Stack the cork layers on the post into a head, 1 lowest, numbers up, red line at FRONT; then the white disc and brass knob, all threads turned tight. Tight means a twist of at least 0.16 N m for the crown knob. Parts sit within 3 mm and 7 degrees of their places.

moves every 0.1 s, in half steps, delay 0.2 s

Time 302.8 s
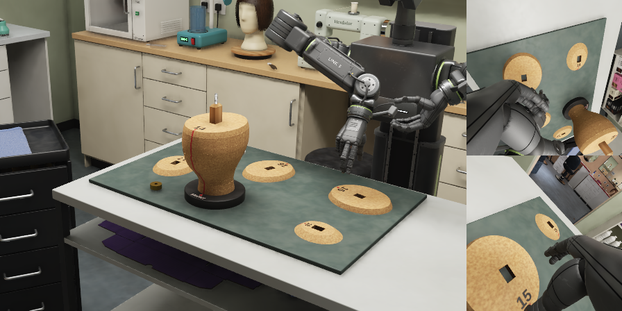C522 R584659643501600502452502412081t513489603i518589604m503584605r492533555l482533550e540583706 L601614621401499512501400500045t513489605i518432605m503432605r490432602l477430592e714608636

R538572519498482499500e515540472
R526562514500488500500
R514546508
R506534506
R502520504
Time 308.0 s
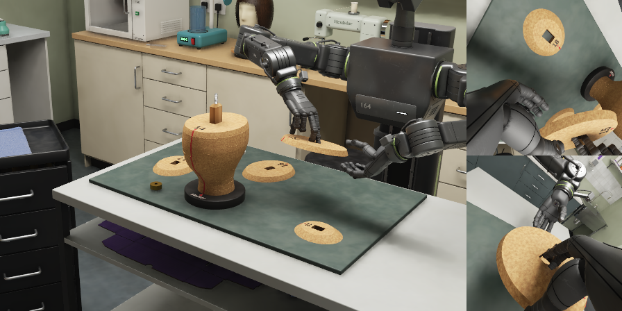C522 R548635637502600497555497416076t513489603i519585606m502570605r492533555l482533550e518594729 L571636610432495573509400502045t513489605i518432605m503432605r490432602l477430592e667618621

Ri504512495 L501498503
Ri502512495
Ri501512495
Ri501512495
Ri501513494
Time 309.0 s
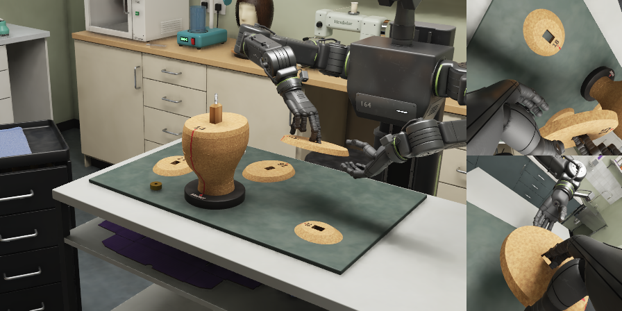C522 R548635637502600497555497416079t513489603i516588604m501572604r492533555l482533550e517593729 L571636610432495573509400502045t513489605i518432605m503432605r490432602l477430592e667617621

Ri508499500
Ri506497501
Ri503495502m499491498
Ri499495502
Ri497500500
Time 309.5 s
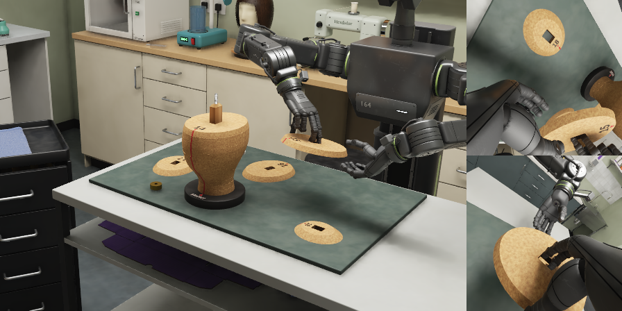C522 R548635637502600497555497416073t513489603i521581606m502568605r492533555l482533550e517593729 L571636610432495573509400502045t513489605i518432605m503432605r490432602l477430592e667617621

Ri494513496m499495499
Ri494513496m500495499
Ri495512496m500495499
Ri500513495m500493498
Ri506513496
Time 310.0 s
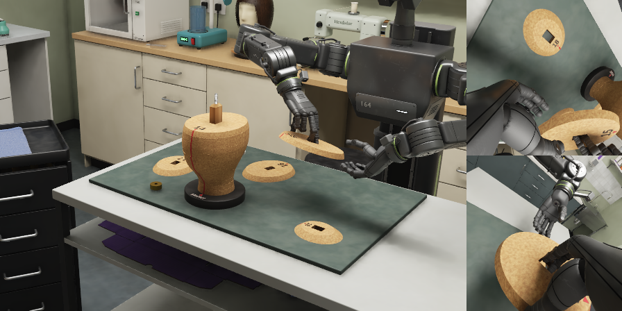C522 R548635637502600497555496416072t513489603i513582606m501564604r492533555l482533550e517593729 L571636610432495573509400502045t513489605i518432605m503432605r490432602l477430592e667617621

Ri509512496
Ri509512496m500492498
Ri510514495
Ri510513496
hold
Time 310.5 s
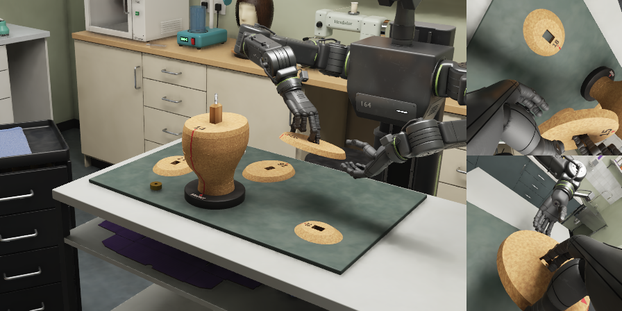C522 R548635637502600497555496416073t513489603i517583606m501566605r492533555l482533550e517593729 L571636610432495573509400502045t513489605i518432605m503432605r490432602l477430592e667617621

Ri510513495m500492498
Ri509514495
Ri507514495m499491498
Ri505514495
Ri503514494
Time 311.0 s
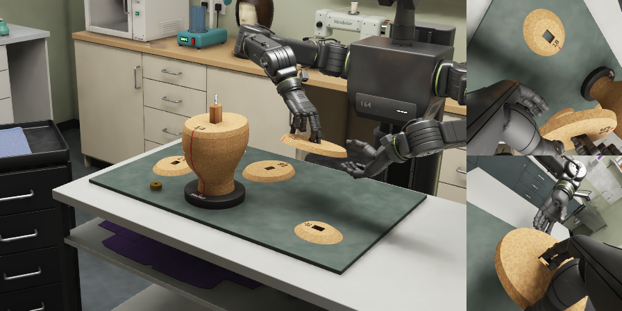C522 R548635637502600497555496416075t513489603i519585606m503569605r492533555l482533550e517593729 L571636610432495573509400502045t513489605i518432605m503432605r490432602l477430592e667617621

Ri501514494m499491498 L500498504498500503500t500496500i500504500m500504500r500504500l500504500
Ri501514494 L496500507492500509500t500495500i500505500m500505500r500505500l500505500
Ri502512495 L491502511487500518500t500495500i500505500m500505500r500505500l500505500
Ri504512495 L484506518479500527500t500495500i500505500m500505500r500505500l500505500
Ri506513494 L476506527474502531500t500496500i500506500m500505500r500505500l500505500
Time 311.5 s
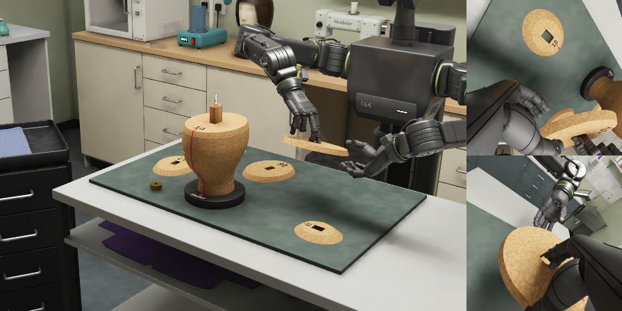C522 R548635637502600497555496416077t513489603i516587605m502570605r492533555l482533550e517593729 L570637610432494573513401505036t513486605i518436605m503437605r490436602l477434592e668618621

Ri507513494 L470504533477500526500t500496500i500506500m500505500r500505500l500505500
Ri509512494 L469500535484500518500t500496500i500506500m500505500r500505500l500505500
Ri510512495 L474498531t500495500i500506500m500505500r500505500l500505500
Ri509511495 L483498523t500495500i500506500m500505500r500505500l500505500
Ri508512494m499491498 L492498514t500495500i500506500m500505500r500505500l500505500
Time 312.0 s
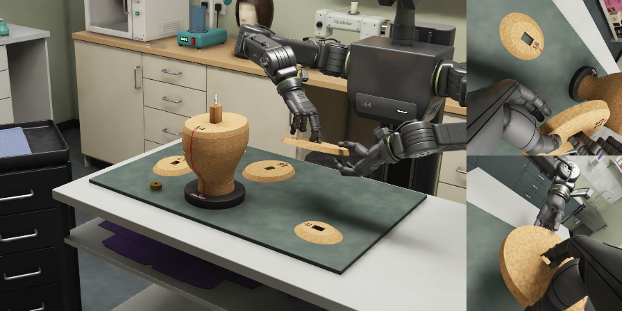C522 R548635637502600497555497416078t513489603i518587605m502572605r492533555l482533550e517593729 L565637616433494574529406518023t513480605i518445606m503444605r490443602l477442592e670621621

Ri506510496m499491499 Lt500495500i500506500m500505500r500505500l500505500
Ri504506498 Lt500495500i500506500m500506500r500505500l500505500
Ri501499501 Lt499494500i500501500m500506500r500505500l500505500
Ri500498501 Lt499499499m500506499r500505500l500505500
Ri498498501 Lt500496499i499505499m500501499r500507500l500507500
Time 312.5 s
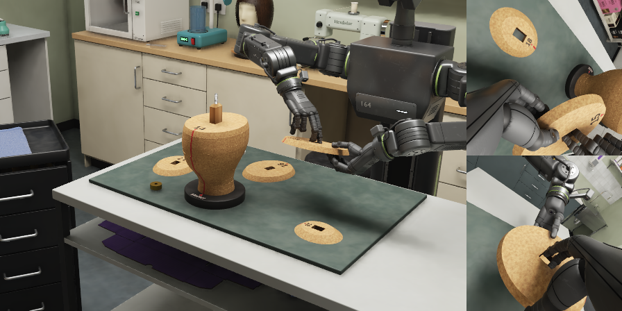C522 R548635637502600497555496416078t513489603i519586605m502572606r492533555l482533550e517593729 L564637617433494574529406518011t513474605i518451606m503451606r490450602l477449592e669621621

Ri498503499 Lt501490497i499508498m500502498l500506500
Ri497508497m499493498 Lt502484495i499510497m500503498r500502499
R501498503500500500500i498513495 Lt502482494i500510496r500502499
Ri499513494m500492498 Lt501483494i500511496m500504499r500502499l500501500
Ri500513495 Lr500502499
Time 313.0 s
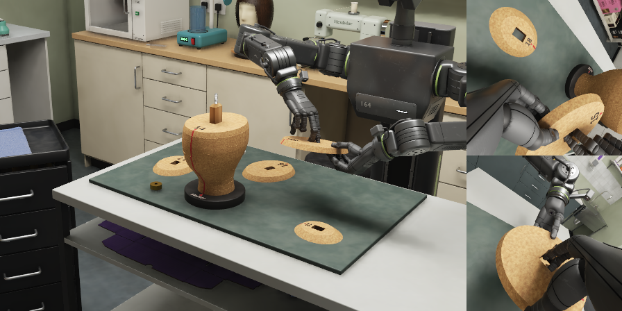C522 R548635637502600497555496416075t513489603i516584606m501569605r492533555l482533550e517593729 L563637617433494574529406518008t514473605i518451606m503453605r489455603l477457592e669621621

Ri502513495
R500498504500504500500i501508497m500494499 Lt499484495
R501498510500512500500i500502499m500499500
R499500516500522500500t500499500i500501500m500501500
R499500521500530500500t500498500i499501500m500501500
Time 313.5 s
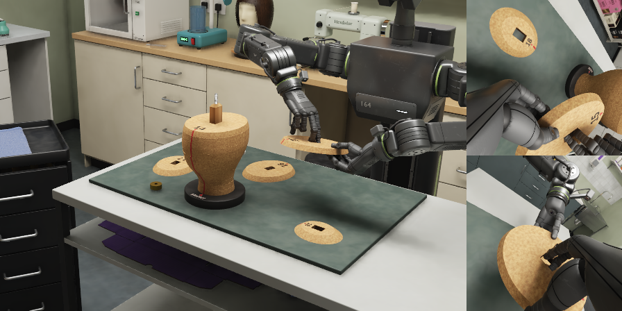C522 R548635637502600497553497416076t513489603i517585605m501570605r492533555l482533550e517593730 L563637617433494574529406518008t514473605i519452606m503453605r489455602l477457592e669621621

R498500522500532500500t500498499m499500500
R498498518498526499500t500497499m499499500
Rt500499500i501501500m500504500
R500500507500508500500t500501500i503502499m502509499
R500500504t500502501i503503499m502513499
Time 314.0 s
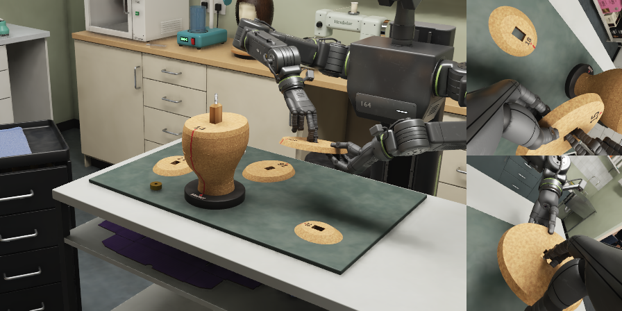C522 R548635640502600496538496408081t513486602i516586605m501580606r492533555l482533550e517590734 L563637617433494574529406518008t514473605i519452606m503453605r489455602l477457592e669621621

Rt500502501m503511499
R501498503500502500500i502503499m504508499
Ri502503499m503501500
Ri502503499m501498501
Rt500501500i501502499m500497501
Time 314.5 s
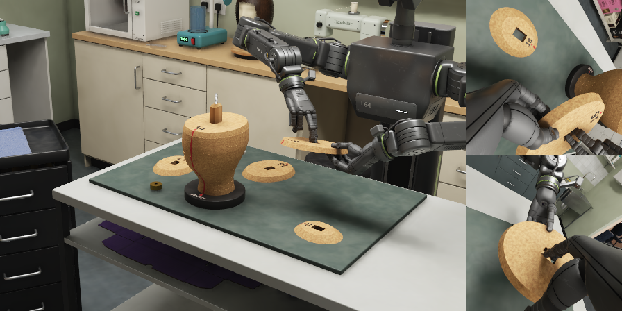C522 R548635640502600497536496407081t513488603i519587605m505593604r492533555l482533550e517589734 L564637617433494574529406518008t514473605i519452606m503453605r489455602l477457592e669621621

R501498503
R501494503m500498500e504494498
R501488503i500502499
R501478503 Lt498484495i498512496
R501470506
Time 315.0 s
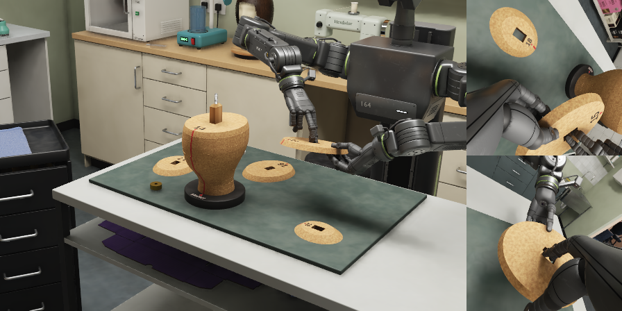C522 R548634640502600497536496407081t513489603i520586605m505590605r492533555l482533550e517588735 L563637617433494574529406518008t514473605i519452606m503453605r489455602l477457592e669621621

R498462511500504500500
R489458521500512500500 L501498503
R476458542500524500500 L500494504
R461460565502540501500e494464570 L493488507500496500500
R447462592502558501500e494460596 L483468515503490499500
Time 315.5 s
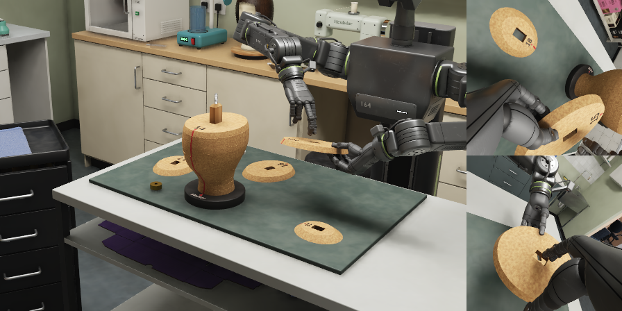C522 R546627644501600497528496404081t513489603i520586605m505590605r492533555l482533550e517585738 L563637617433494574529406518008t512474605i518453606m503453605r489455602l477457592e669621621

R434464612504570500500e497462614 L470446526504484498500t500483494i499510496m501502499r501502499
R426466626503580499500e499474622 L452416539508476495500
R421468630503584499500e502486621 L436394550510468495500
R421470630503584499500e504498614 L423376556513462494500
R425472623504580500500e507506599 L413374559513458494500
